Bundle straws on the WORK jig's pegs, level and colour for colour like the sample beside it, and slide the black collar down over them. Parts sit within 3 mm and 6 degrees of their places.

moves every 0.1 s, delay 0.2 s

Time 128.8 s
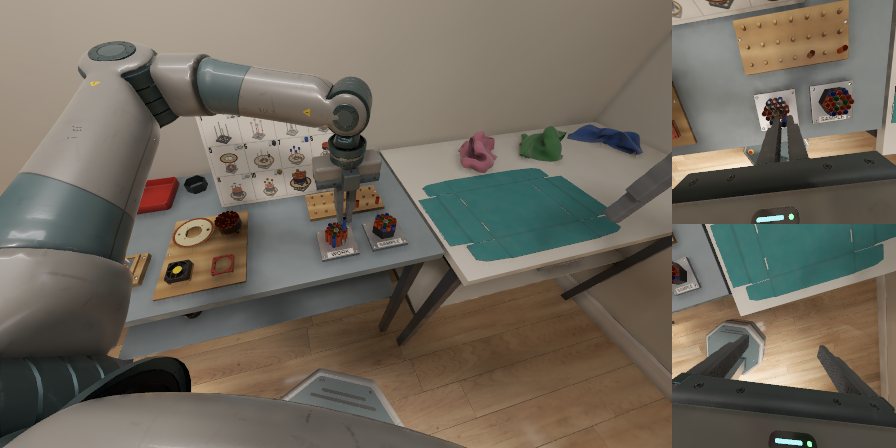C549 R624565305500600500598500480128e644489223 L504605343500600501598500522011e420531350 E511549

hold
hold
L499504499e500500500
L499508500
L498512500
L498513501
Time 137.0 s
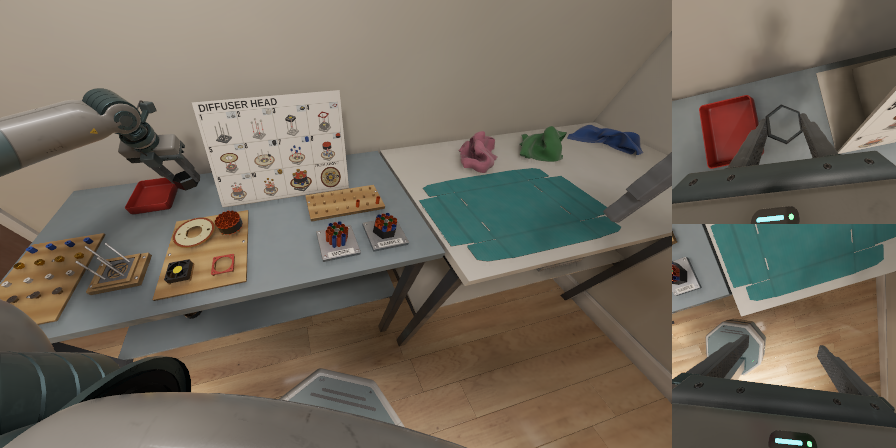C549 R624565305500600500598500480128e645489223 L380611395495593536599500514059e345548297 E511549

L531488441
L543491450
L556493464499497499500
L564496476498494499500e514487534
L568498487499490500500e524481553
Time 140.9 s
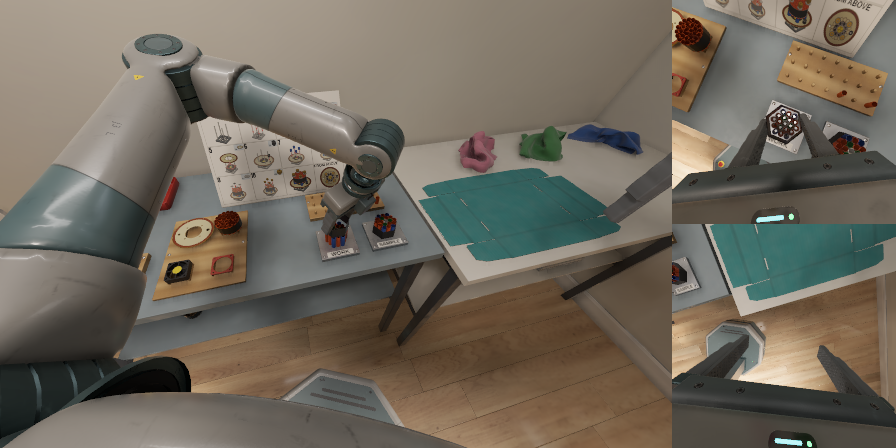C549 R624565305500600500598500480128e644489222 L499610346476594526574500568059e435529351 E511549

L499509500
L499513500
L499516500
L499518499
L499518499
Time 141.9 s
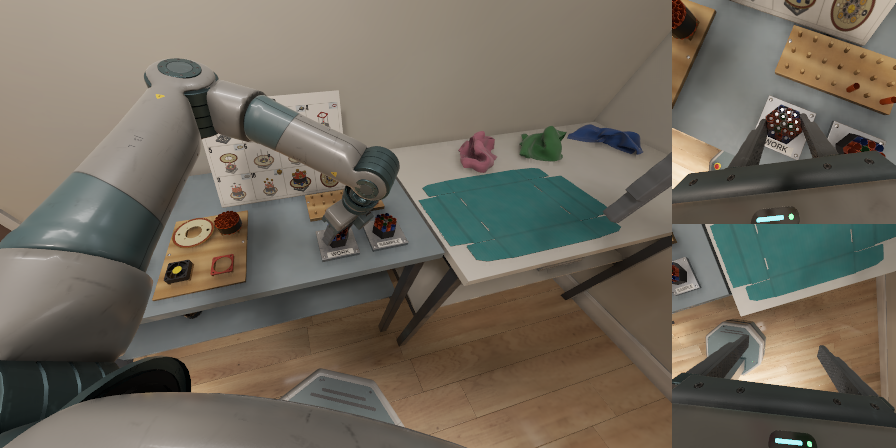C549 R624565305500600500598500480128e644489222 L499621345476594526574500568059e437537353 E511549

L499500499500500500526
hold
hold
hold
L499498499
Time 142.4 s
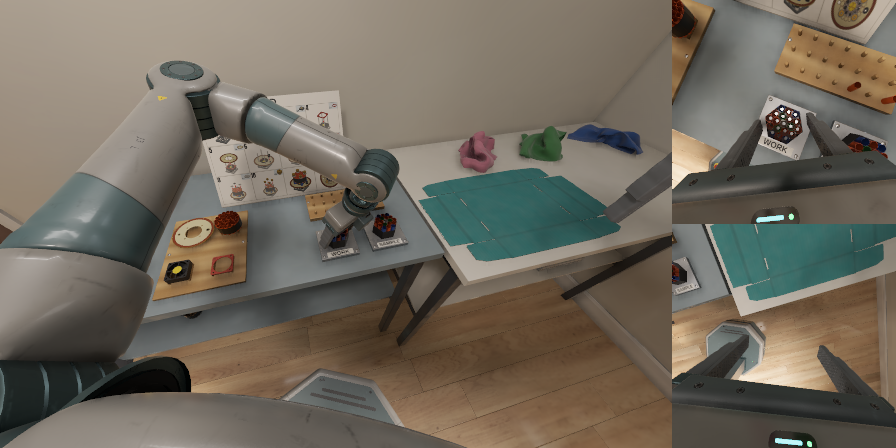C549 R624565305500600500598500480128e644489222 L499622345476593526574500568085e437538353 E511549

L499494499
L499487500
L498475500
L498463501
L498454503
L498449506e493466492
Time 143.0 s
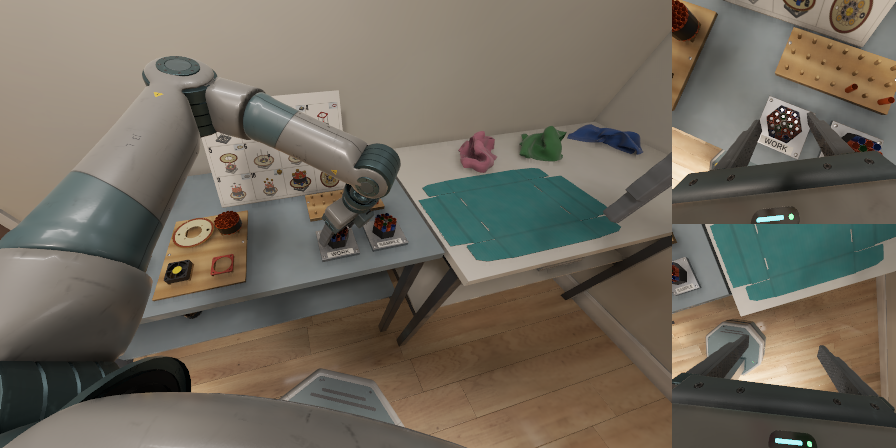C549 R624565305500600500598500480128e644489222 L499618345476593526574500568085e437535352 E511549

L497450509
L496454510
L496465509e493476492
L497475506e496479493
L498486503e499485495
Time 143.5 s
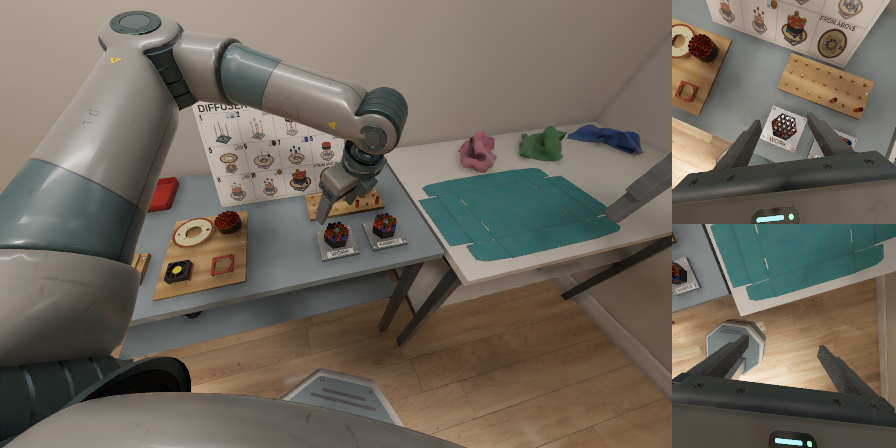C549 R624565305500600500598500480128e644489222 L499598348476593526574500567085e433522350 E511549

L499493501
hold
hold
hold
hold
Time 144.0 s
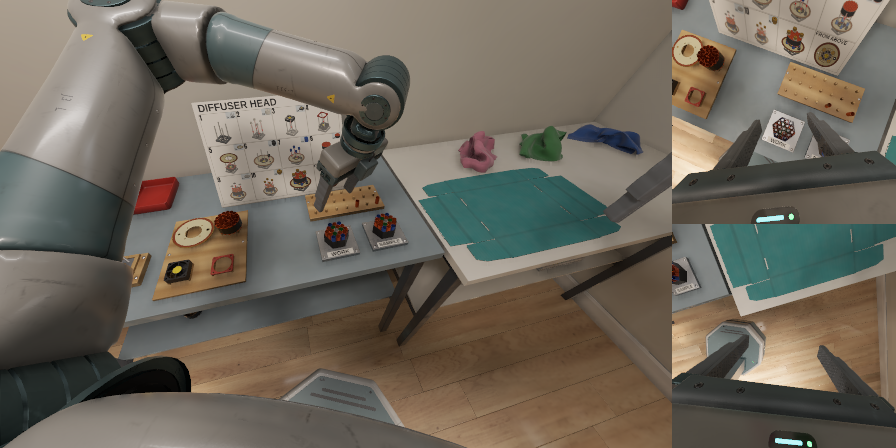C549 R624565305500600500598500480128e644489223 L498591350476593526574500568085e432516347 E511549

hold
hold
hold
hold
hold
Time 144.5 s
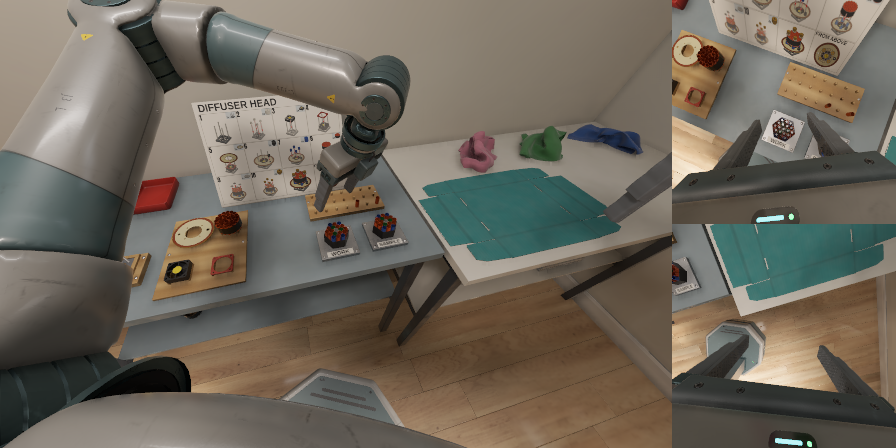C549 R624565305500600500598500480128e644489222 L498591350476593526574500568085e432516347 E511549

hold
hold
hold
hold
hold
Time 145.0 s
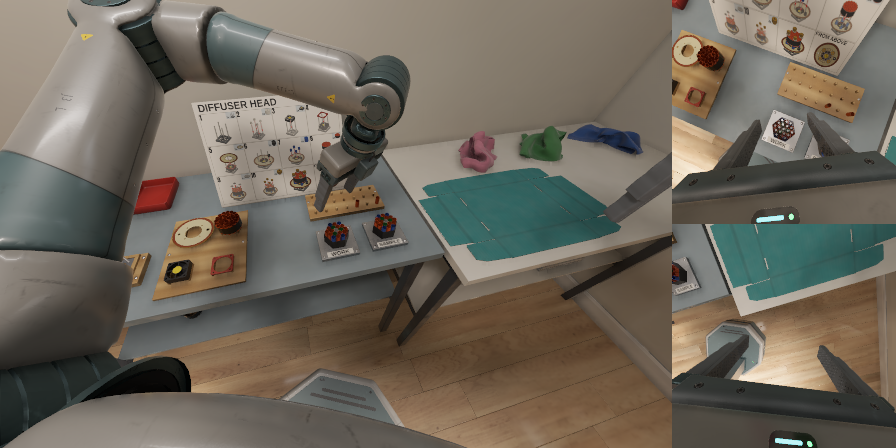C549 R624565305500600500598500480128e644489222 L498592350476593526574500568085e432516347 E511549

done
